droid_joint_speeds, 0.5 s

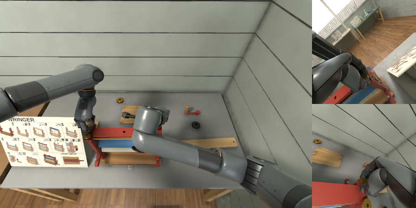R joints 29 20 -64 109 -2 -105 94, 480 -4 284, 0 1 -100, 90 -44 0, 15, tips 14 29 123, 24 58 123, 6 64 125, -14 43 56. L joints 55 60 -66 92 100 -107 -142, 480 295 288, 0 -1 -100, 99 -10 0, 15, tips 18 -32 123, 25 -62 123, 6 -64 124, -14 -43 56. Torso joints 861. Base. Head 0 50. Camera 129 2 851, 63 0 -77, 0 -100 0

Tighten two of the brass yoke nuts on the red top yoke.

[-0.01, -0.10, 0.03, -0.09, -0.04, -0.13, 0.14, 1.00, 0.000, 0.000, 0.000, 0.000, 0.000, 0.000, 0.000, 0.000, 0.000, 0.000, 0.000, 0.000, 0.00, 0.00, 0.00, 0.00, 0.00, 0.00, 0.00, 0.99, -0.002, 0.031, 0.013, 0.002, -0.009, 0.004, 0.000, -0.013, 0.007, 0.000, 0.000, 0.000, 0.000, 0.000, 0.000, 0.000, 0.00, 0.00]
